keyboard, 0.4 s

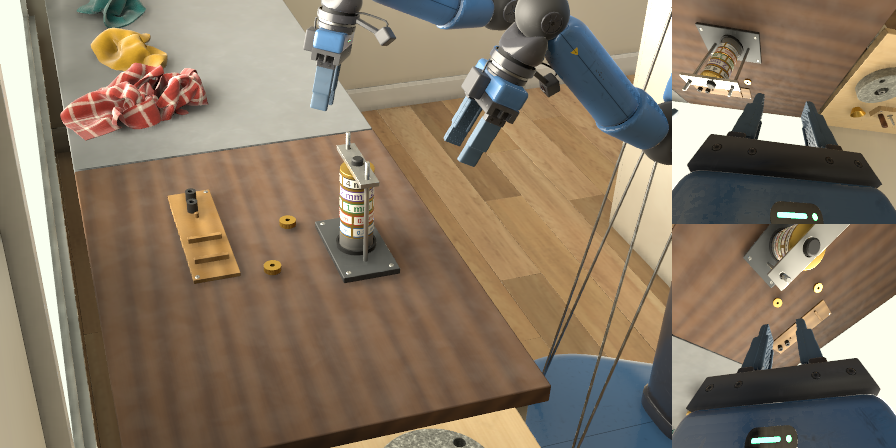R -21 780 1565, -18 97 -19, -21 -22 -95, 34. L 189 741 1335, -45 89 -11, 23 0 -97, 54. Base. Camera 1028, 0 55 83, 100 0 0

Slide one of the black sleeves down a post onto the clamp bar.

B 39 -1 0.0
